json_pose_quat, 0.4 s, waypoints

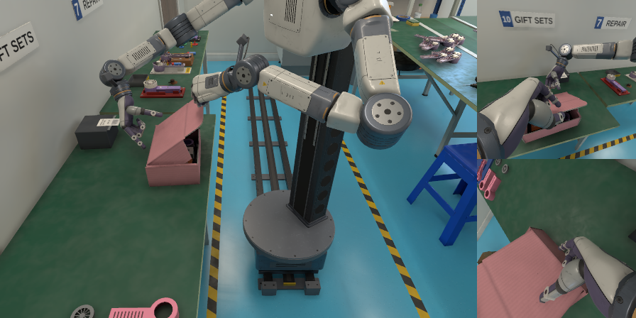R 566 -95 113, -65 62 -43, 67 20 -72, 72, tips 16 -12 123, 15 106 124, 7 43 74, -10 40 66, -21 39 59. L 415 15 244, -20 -62 -76, -89 43 -12, 4, tips 15 -31 124, 16 -57 126, 6 -43 74, -10 -40 66, -22 -39 59. Camera 780 826 671, -41 -69 -60, -86 51 0
{"right": {"position": [0.566, -0.095, 0.113], "rotation": [0.531, -0.630, -0.564, 0.042], "gripper": 0.072, "thumb": [0.016, -0.012, 0.123], "index": [0.015, 0.106, 0.124], "middle": [0.007, 0.043, 0.074], "ring": [-0.010, 0.040, 0.066], "little": [-0.021, 0.039, 0.059]}, "left": {"position": [0.415, 0.015, 0.244], "rotation": [0.259, 0.480, -0.806, 0.230], "gripper": 0.004, "thumb": [0.015, -0.031, 0.124], "index": [0.016, -0.057, 0.126], "middle": [0.006, -0.043, 0.074], "ring": [-0.010, -0.040, 0.066], "little": [-0.022, -0.039, 0.059]}}

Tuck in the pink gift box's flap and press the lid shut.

{"right": {"position": [0.561, -0.093, 0.109], "rotation": [0.517, -0.636, -0.572, 0.037], "gripper": 0.071, "little": [-0.021, 0.039, 0.060]}, "left": {"position": [0.417, 0.014, 0.240], "rotation": [0.261, 0.481, -0.806, 0.227], "gripper": 0.000, "thumb": [0.016, -0.037, 0.123], "index": [0.017, -0.052, 0.125], "little": [-0.021, -0.039, 0.059]}}
